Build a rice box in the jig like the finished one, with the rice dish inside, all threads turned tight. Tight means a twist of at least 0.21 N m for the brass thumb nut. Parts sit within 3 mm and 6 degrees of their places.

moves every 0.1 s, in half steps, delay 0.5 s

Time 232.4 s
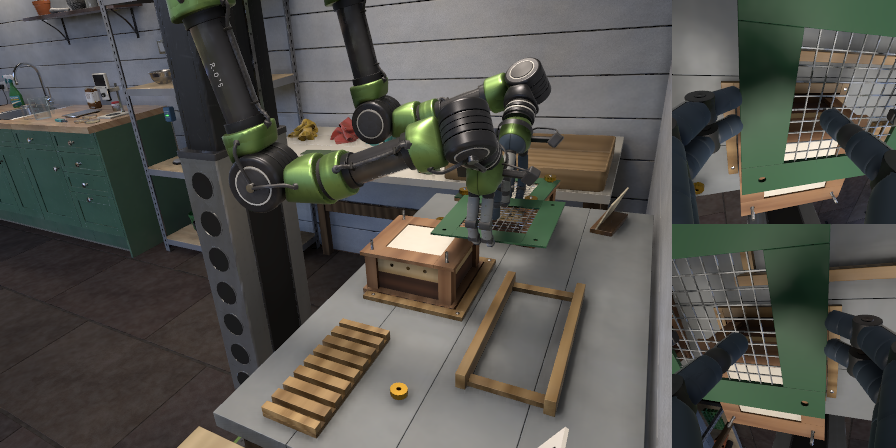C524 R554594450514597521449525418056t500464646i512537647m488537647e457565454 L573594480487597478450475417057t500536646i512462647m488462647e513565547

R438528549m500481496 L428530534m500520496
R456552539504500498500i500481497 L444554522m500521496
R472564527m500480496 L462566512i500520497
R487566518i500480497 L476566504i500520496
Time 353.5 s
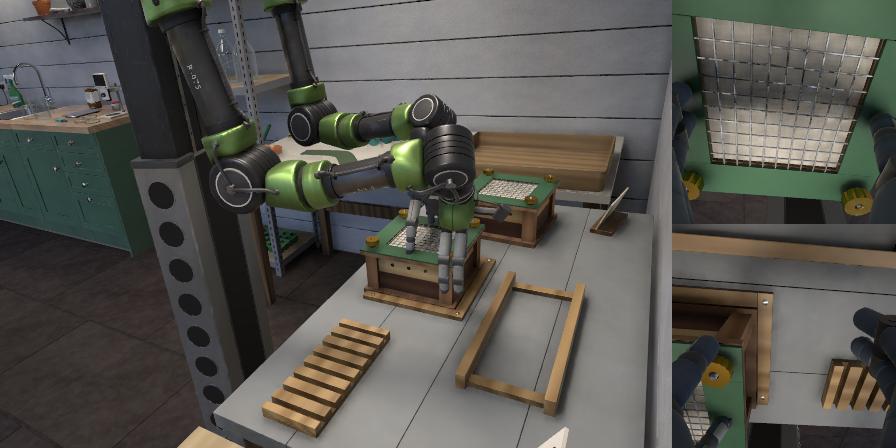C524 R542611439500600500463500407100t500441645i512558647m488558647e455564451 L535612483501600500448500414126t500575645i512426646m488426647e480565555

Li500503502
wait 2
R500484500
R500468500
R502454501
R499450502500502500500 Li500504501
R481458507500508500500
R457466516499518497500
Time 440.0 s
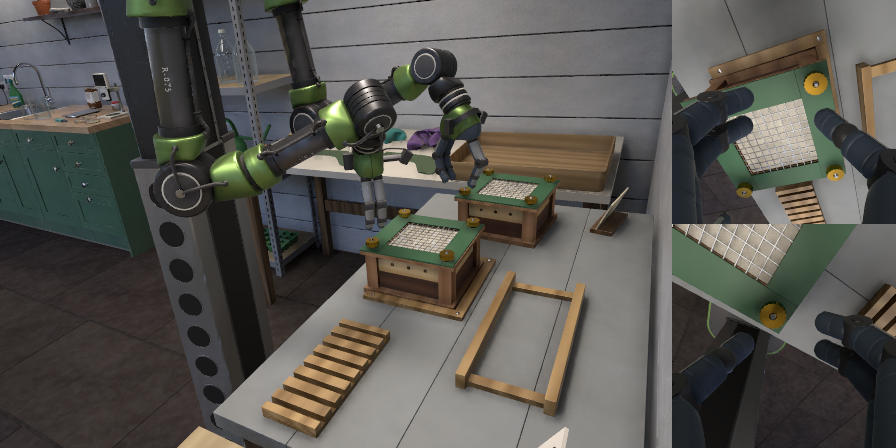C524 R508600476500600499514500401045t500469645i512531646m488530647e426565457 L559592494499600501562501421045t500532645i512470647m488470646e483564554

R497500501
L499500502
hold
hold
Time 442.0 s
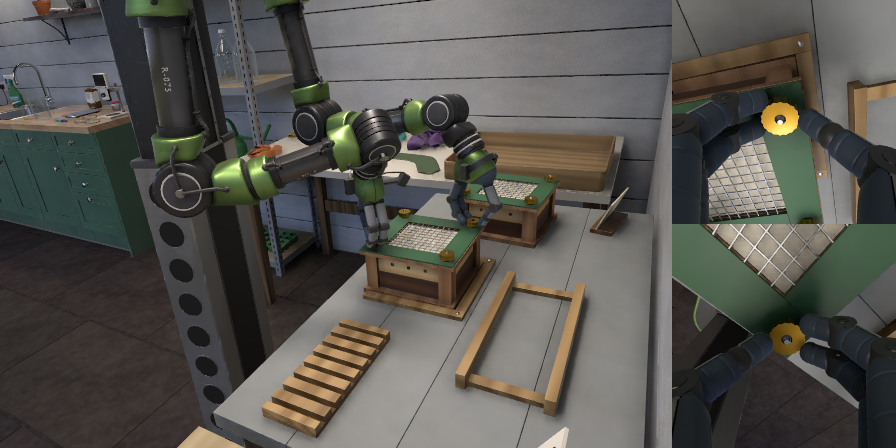C524 R507611478500600499527500404026t500479644i512522645m488522645e426565457 L563611489500600500566500425030t500523645i512477646m488476646e482565554

Rt500509499i500492500m500492500 Lt500491500i500508500m500509500
Rt500513499i500489500m500489500 L497498501498502499500t500488500i500512500m500512500
Rt500506500i500495500m500495500 Lt500491500i500508500m500508500
Rt500508497i500494498m500494498 Lt500492497i500507498m500507498
R499500502500502500500t500517492i500487495m500487495 L500500500500502500500t500483492i500514494m500514494
Rt500527486i500478491m500478491 Lt500474486i500522490m500522490
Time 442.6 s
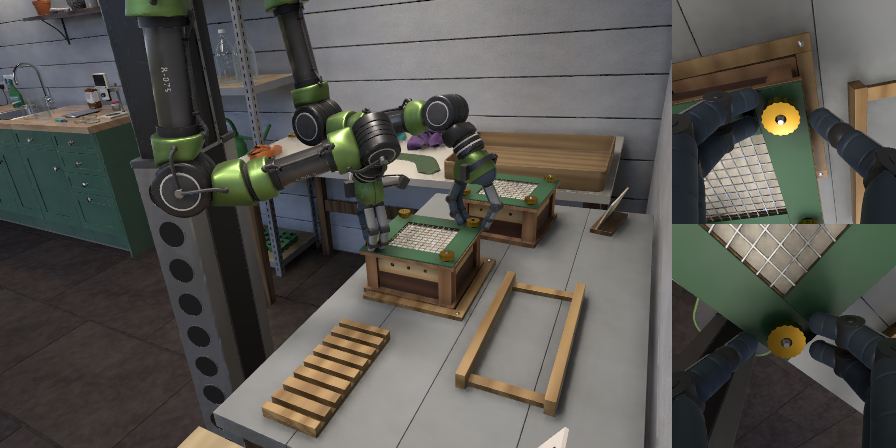C524 R507611477500600500526500404035t500473646i512525646m488525646e426565457 L563611489500600500566500425035t500527645i512475647m488475647e482565554

Rt500527485i500477490m500478490 Lt500473485i500523490m500522490
R500496500500502500500t500527486i500477490m500478490 L497496501500502500500t500472485i500524489m500524489
R500496500500506500500m500478491 L497496501500506500500
R500496500500514500500i500477490 L497496501500514500500
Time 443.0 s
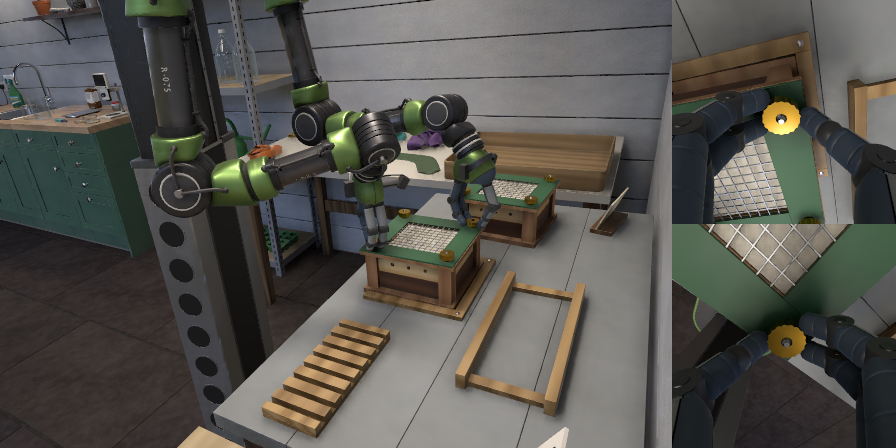C524 R507611477500600499526500404020t500481645i512519646m488519646e426565457 L563611489500600500565499424020t500519645i512481647m488482647e482565554

R499496502501520498500 L497496501498520499500i500524490
R499496502501522498500 L497496501498522499500
R500496500501520498500 L497496501498520499500
R500496500500516500500 L499496502500516500500
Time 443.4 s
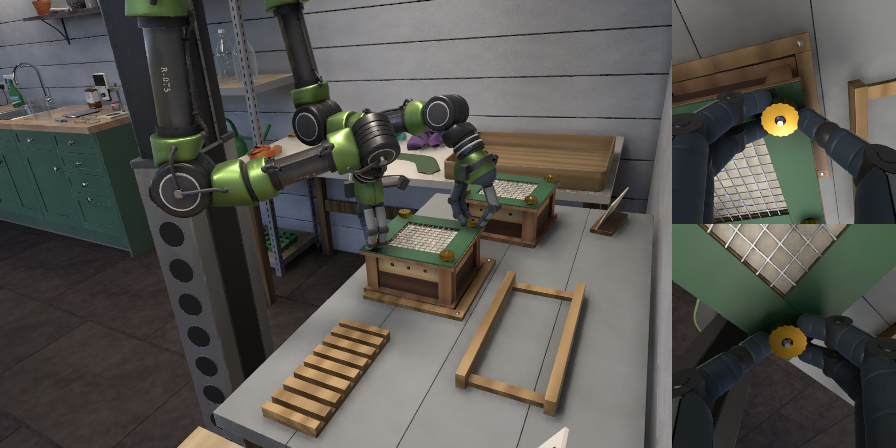C524 R507612478499600499525500403017t500483643i512518646m488517645e426565457 L563612489500600500564500423017t500517644i512483646m488483646e482565554

R500498500500514500500 L499496502501512498500
R497500501500498500500 L499498502500498500500
hold
hold
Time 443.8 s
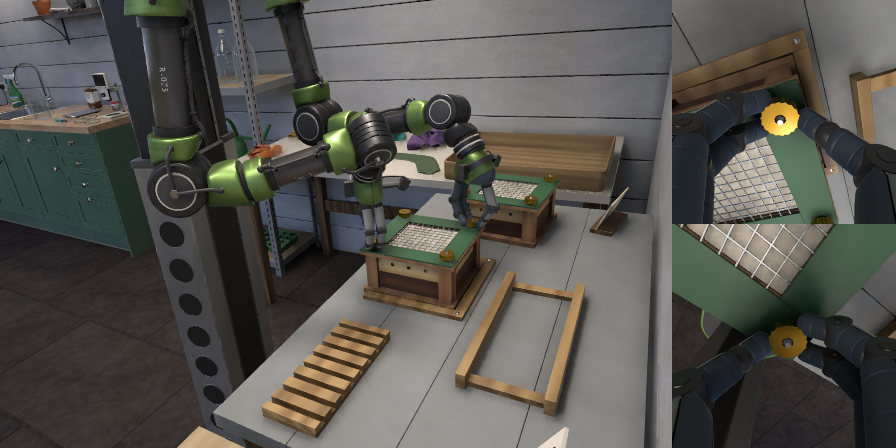C524 R507612478500600500514500401017t500483643i512518646m488516645e424565457 L563612489500600500555500417017t500517644i512482646m488484646e483565554

hold
hold
R496498502500498500500 L497498501498506499500t500476488i500523490m500520491
R496498502500496500500 L497498501498512499500t500481492i500519493m500516494
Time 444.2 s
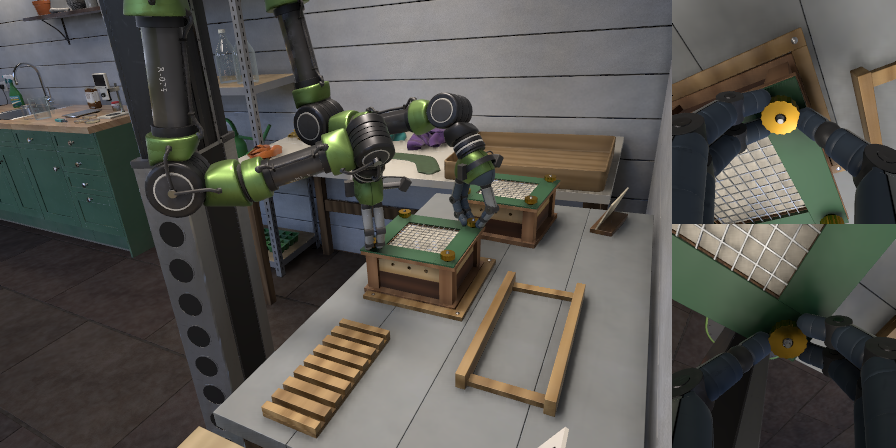C524 R507612478500600499513499401017t500483643i512518646m488516645e424565457 L563612489500600500554500416017t500517644i512482646m488484646e483564554

R497498501500494500500 L497498501500516500500m500515494
R497498501500492500500 L497498501500518500500t500478490i500521491m500518492
R497498501502492501500 L499498502500518500500t500475488i500524490m500520492
R499498502502494501500 L499498502498516499500t500473486i500526488m500522490
Lm500521490
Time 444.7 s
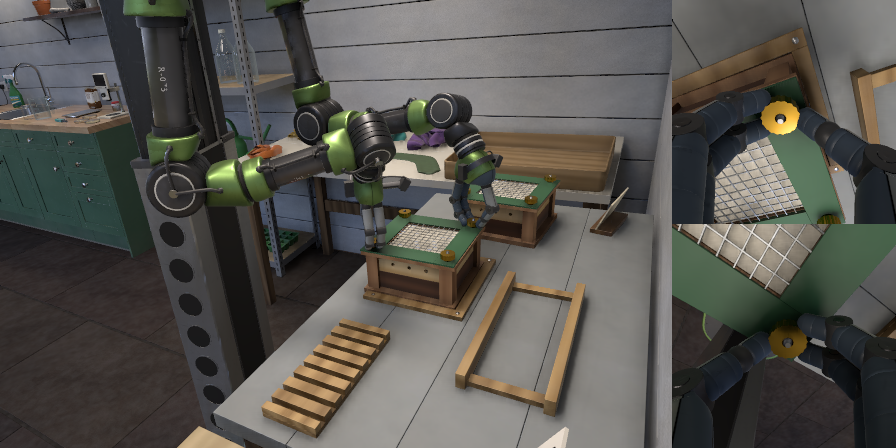C524 R507612478500600499515499401017t500483643i512518646m488516645e424565457 L563612489500600500553500415017t500517644i512482646m488484646e483564554

R499498502500498500500
L501498503500502500500m500520491
hold
hold
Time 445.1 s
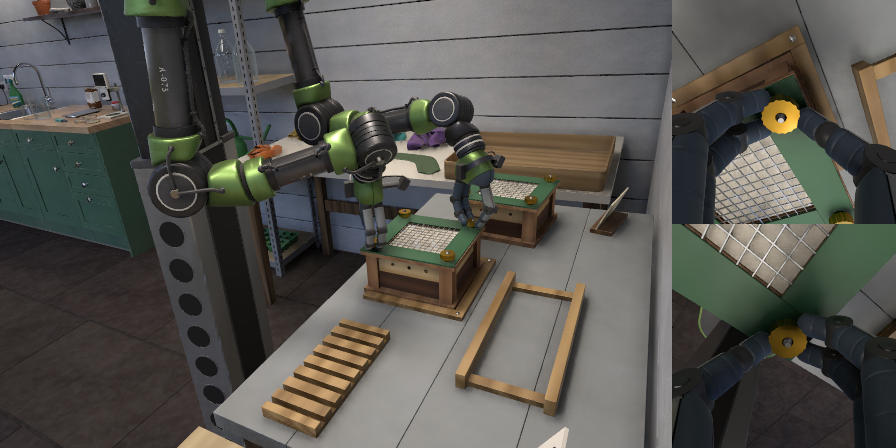C524 R507612477500600499520499402016t500483643i512518646m488516645e425565457 L562612489500600500544500410017t500517644i512482646m488485646e484564554

hold
hold
hold
hold
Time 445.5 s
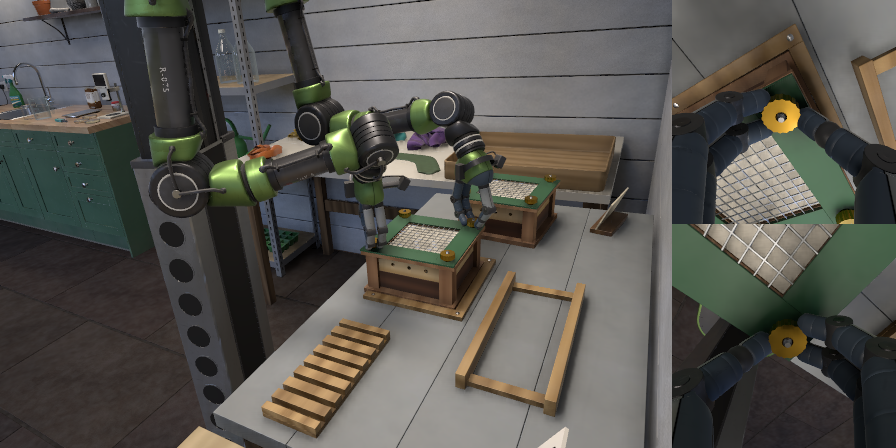C524 R507612477500600499521500402016t500483643i512518646m488516645e425565457 L562612489500600500542500409016t500517644i512482646m488485646e484564554

hold
L499498502500506500500
L499498502500510500500
L499498502500512500500
L501498503498512499500
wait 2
R500498504t500526487i500476489
Li500527487m500519491
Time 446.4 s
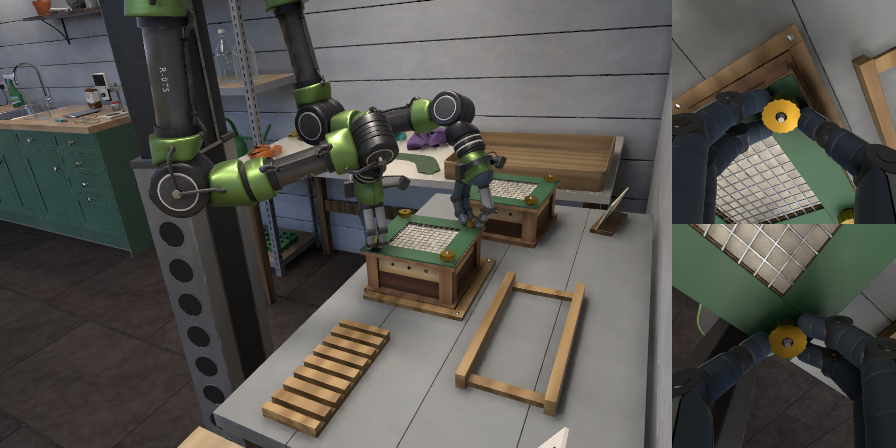C524 R507612477500600499521499402016t500483643i512518646m488516645e425565457 L562612489500600500540500408016t500517644i512482646m488486646e484564554

L502498501500502500500
hold
L502498501500500500500
L502498501500492500500
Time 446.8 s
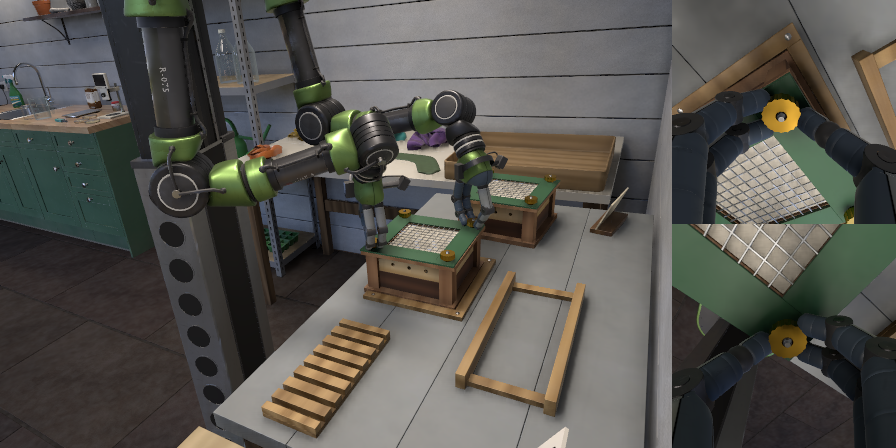C524 R507612477500600499521499402016t500484643i512518646m488516645e425565457 L562612489500600500536500407016t500517644i512482646m488486645e484564554

L502498501498486499500
L501498503498482499500
L501498503498484499500
hold
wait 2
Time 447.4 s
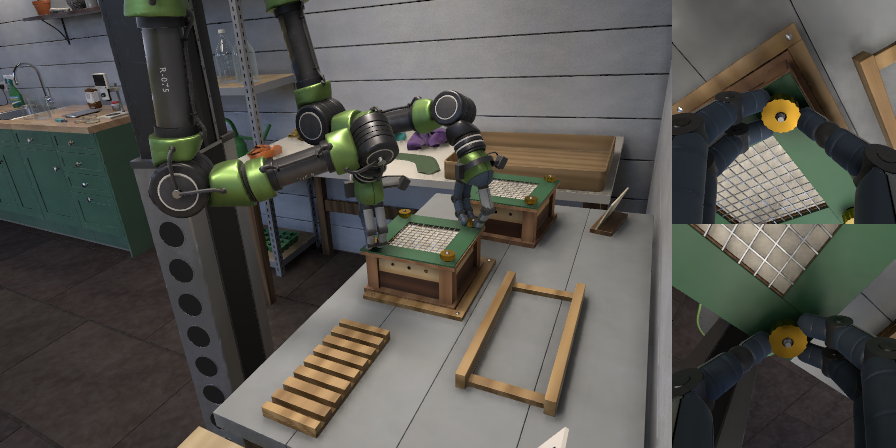C524 R507612478500600499521499402016t500484643i512518646m488516645e425565457 L562612489500600500539500408016t500517644i512482646m488486645e484564554

hold
R499500502500500500500
hold
hold
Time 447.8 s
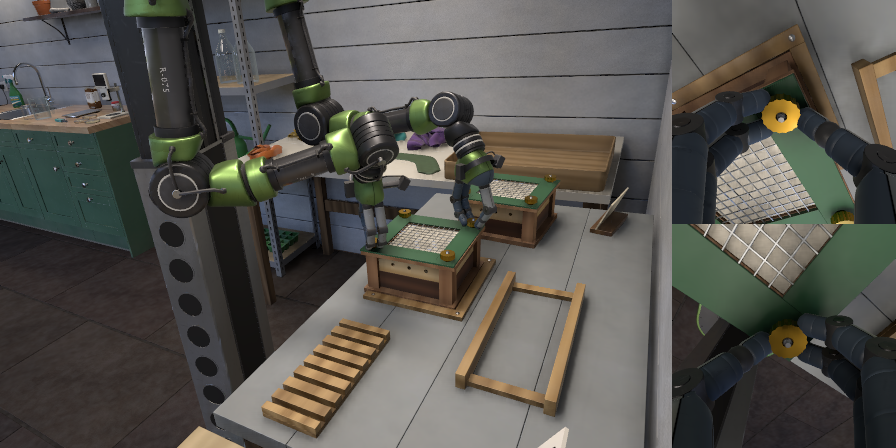C524 R507612477500600499521499402016t500484643i512518646m488516645e425565457 L562612489500600500545500411016t500517644i512482646m488486645e484564554

hold
Rt500516494i500485494m500487495 Lt500483493i500517493m500512495
R498498503t500503499i500497499m500498499 Lt500497499i500503499m500502499
Rt500499500i500501500m500501500 Lt500501500i500499500m500499500
Rt500498500i500502500m500502500 Lt500502500i500498500m500498500
Rt500497500i500503500m500503500 Lt500503500i500497500m500497500
Rt500493500i500505500m500507500 Lt500506500i500494500m500492500
Rt500492501i500507500m500509500 Lt500510501i500492500m500489500
Rt500493501i500507500m500509500 Lt500507501i500494500m500489500
Rt500495501i500503500m500504500 Li500497500m500495500
Rm500501501
Lt500501500
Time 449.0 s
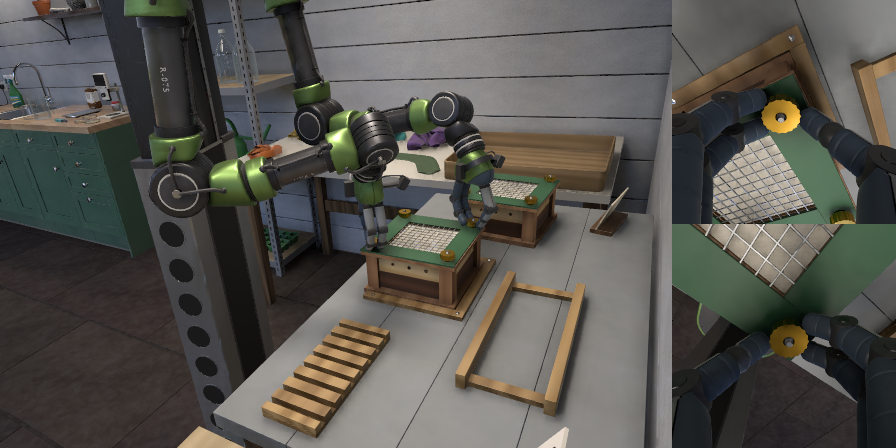C524 R507612478500600499521499402026t500479644i512523646m488521646e425565457 L563611489500600499546499411025t500521644i512477646m488480646e484564554

R500498500 L497498501
R500496500
L499496502
R497494501501506498500 L499488502
R497492501501516498500 L499470502
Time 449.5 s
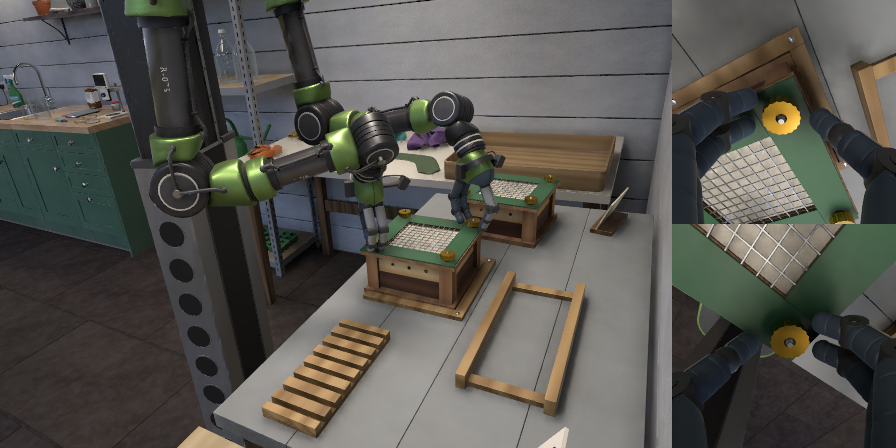C524 R507612478500600499521499402040t500471645i512528646m488528647e425565457 L563612489500600499546499411039t500528645i512472646m488471646e484564554

R497482501500520500500 L499446502
R499464502500516500500 L498420508500502500500
R498444496500510500500 L498408520500506500500
R497430489500510500500 L501410538500512500500
R496428472500516500500 L502422559500518500500
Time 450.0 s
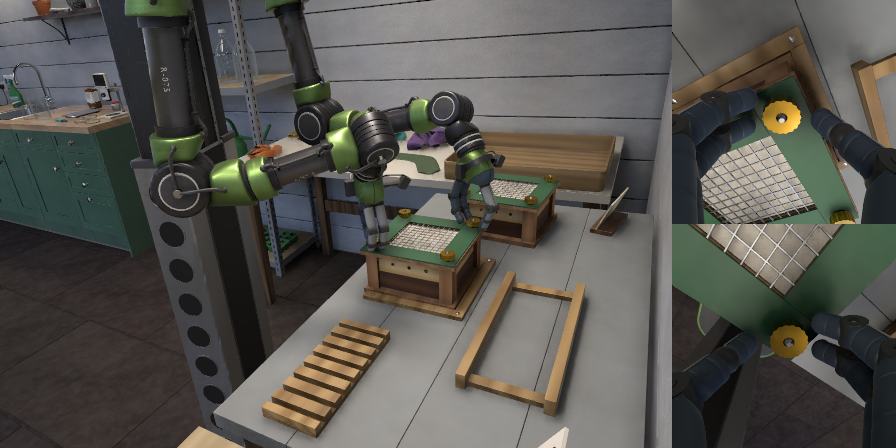C524 R507611478500600500520500402040t500471645i512528646m488528647e425565457 L563611489500600499546499411040t500529645i512472646m488472646e484564554

R493440449500526500500 L505438585502526501500
R491458422500538500500 L504454605502532501500
R490476393500552500500 L505466622502536501500
R489486374499562502500 L505474627500538500500
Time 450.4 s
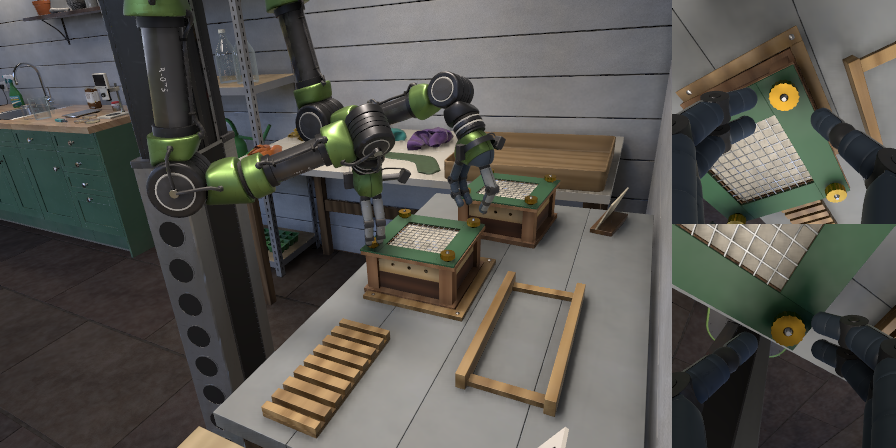C524 R507606478500600500511500401040t500471645i512528646m488528647e424565457 L563600490500600499545499411040t500529645i512472646m488472646e485564553

R488492362499568502500 L506478625501538498500
R488492357497570501500 L504480613501534498500
R486494356497572501500 L504484591502528501500
R487494355497572501500 L501488564502520501500
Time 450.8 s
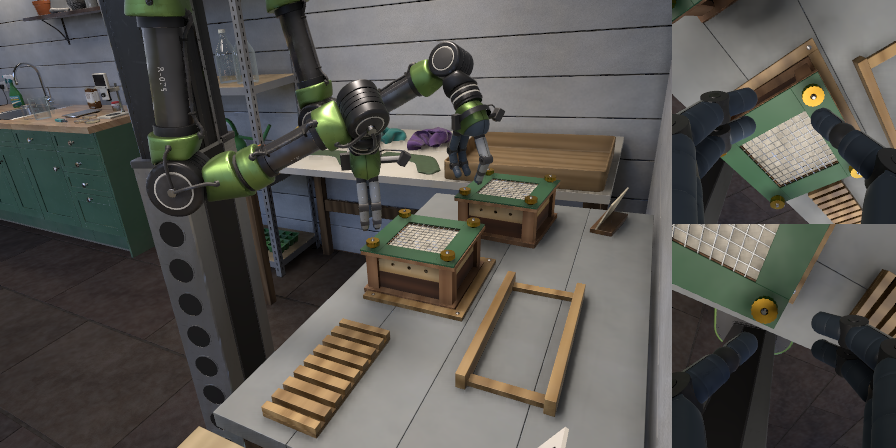C524 R507595470500600500498500400040t500471645i512528646m488528647e424565458 L564588503500600499532499405040t500529645i512472646m488472646e486564555

R487494355498572499500 L500494535
R488494353498572499500
R486494353497572501500
R487494355497572501500
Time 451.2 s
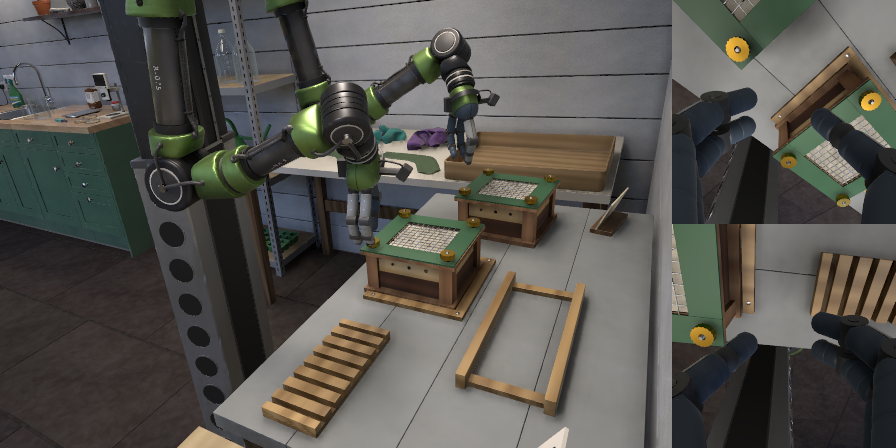C524 R505593445500600501456501410040t500471645i512528646m488528647e424564465 L565584526501600499509499400040t500529645i512472646m488472646e486564560

R488494362497568501500
R488494376497562501500
R489494398497550501500
R492496428497536501500
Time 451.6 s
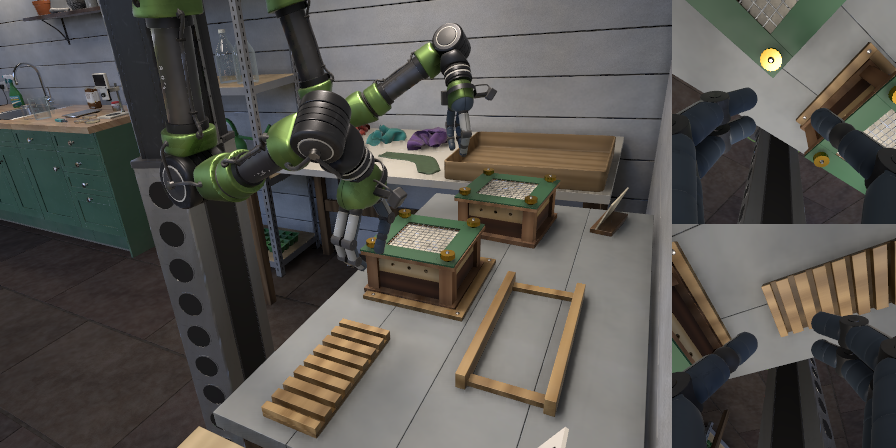C524 R503592420500600501423501436040t500471645i512528646m488528647e431565464 L565583532500600499502499400040t500529645i512472646m488472646e487564560

R496496460497520501500
R498498485
hold
hold
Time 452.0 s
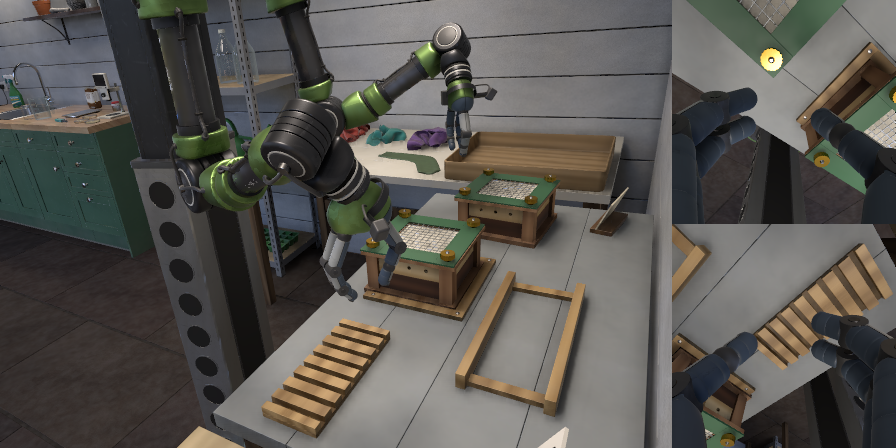C524 R501591398500600501405500470040t500471645i512528646m488528647e438566457 L565583532500600500502500400040t500529645i512472646m488472646e488564560

hold
hold
hold
hold
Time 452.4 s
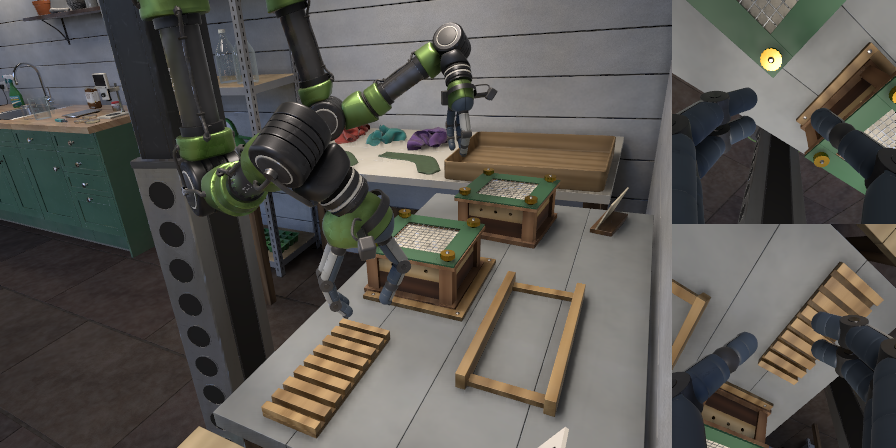C524 R500591390500600500402500482040t500471645i512528646m488528647e439566455 L565583532500600500502500400040t500529645i512472646m488472646e488564560

hold
L499498502
hold
hold
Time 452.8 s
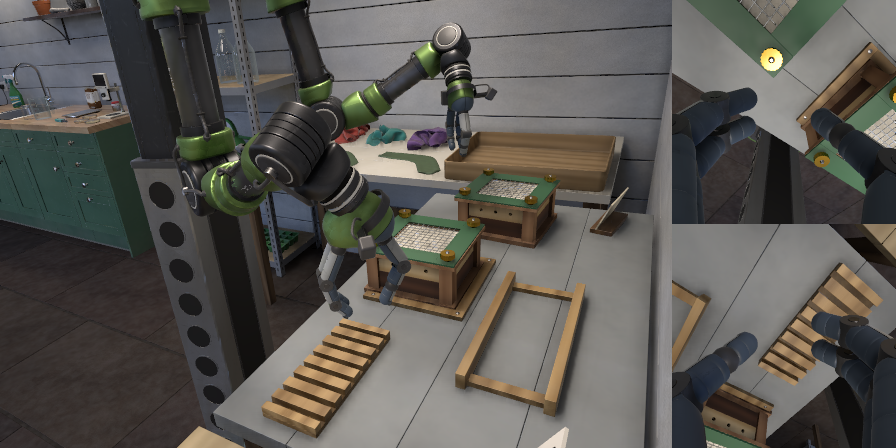C524 R500591390500600500402500482040t500471645i512528646m488528647e439566455 L565583532500600500502500400040t500529645i512472646m488472646e488564560

hold
hold
hold
hold
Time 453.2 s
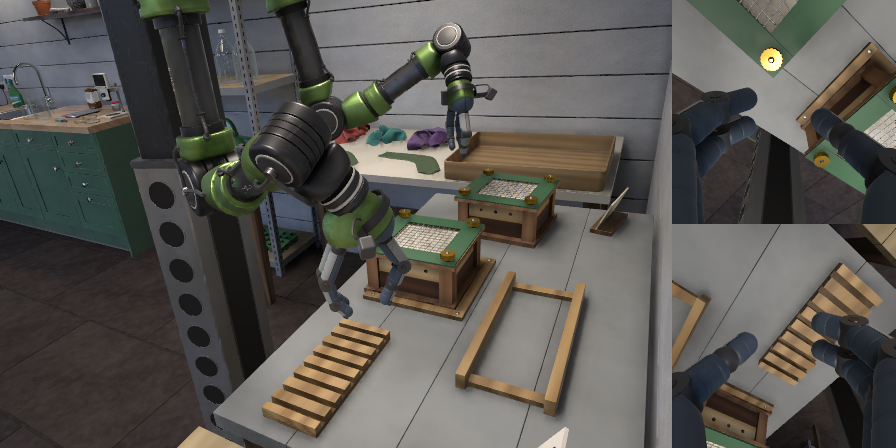C524 R500591390500600500402500482040t500471645i512528646m488528647e439566455 L565583532500600500502500400040t500529645i512472646m488472646e488564560

done
